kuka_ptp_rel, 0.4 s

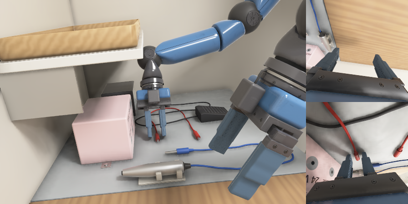R joints -10 38 43 32 -77 -88, 634 3 19, 0 53 -85, -100 -3 -2, 28. L joints 17 2 117 9 -88 -15, 530 319 124, 53 0 -85, 0 100 0, 94. Torso joints 690. Camera 626 612 336, 1 -94 -35, -99 2 -10

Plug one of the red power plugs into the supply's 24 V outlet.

R: PTP_REL {A1 0.09, A2 1.22, A3 -2.53, A4 0.27, A5 0.30, A6 -0.39}
R: GRIP(0.0)
L: PTP_REL {A1 -0.01, A2 0.05, A3 -0.10, A4 -0.01, A5 0.03, A6 0.00}
